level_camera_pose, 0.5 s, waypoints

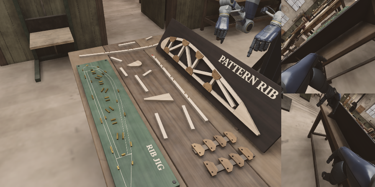R 506 584 1268, 0 100 0, -30 0 -95, 17, tips 15 24 125, 15 69 125, 6 44 75, -10 40 66, -21 39 60. L 577 514 967, 0 100 0, 87 0 49, 72, tips 15 12 123, 16 -106 124, 6 -44 74, -10 -40 66, -21 -39 60. Base. Camera 659, -1 62 78, 100 2 0
R626646567500600500470500405017t500500500i500500500m500500500r500500500l500500500 L644629492500600500587500549072t500500500i500500500m500500500r500500500l500500500 B500500500

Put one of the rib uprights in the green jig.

Rr500501499 B499426546
